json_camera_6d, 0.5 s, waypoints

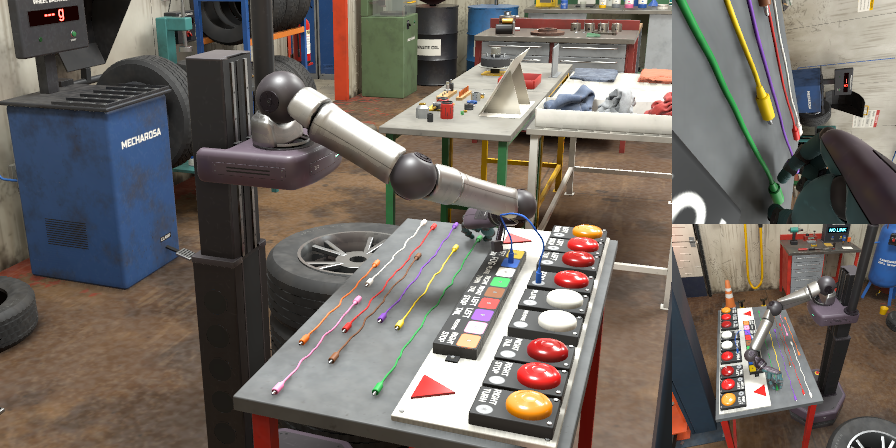R 377 35 2169, 22 45 87, -90 -25 36, 11, tips 12 29 124, 16 66 126, 7 44 75, -10 40 66, -22 39 59. Base. Camera 764, -2 -94 -33
{"arm": {"position": [0.377, 0.035, 2.169], "rotation": [-0.374, 0.859, -0.348, -0.900, -0.247, 0.359], "gripper": 0.011, "thumb": [0.012, 0.029, 0.124], "index": [0.016, 0.066, 0.126], "middle": [0.007, 0.044, 0.075], "ring": [-0.010, 0.040, 0.066], "little": [-0.022, 0.039, 0.059]}, "base": [0.000, 0.000, 0.000]}

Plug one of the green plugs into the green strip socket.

{"arm": {"position": [0.377, 0.042, 2.171], "rotation": [-0.376, 0.857, -0.352, -0.901, -0.248, 0.357], "gripper": 0.000, "thumb": [0.015, 0.037, 0.124], "index": [0.017, 0.056, 0.126], "middle": [0.006, 0.044, 0.075], "ring": [-0.010, 0.040, 0.066], "little": [-0.021, 0.039, 0.059]}, "base": [0.000, 0.000, 0.000]}
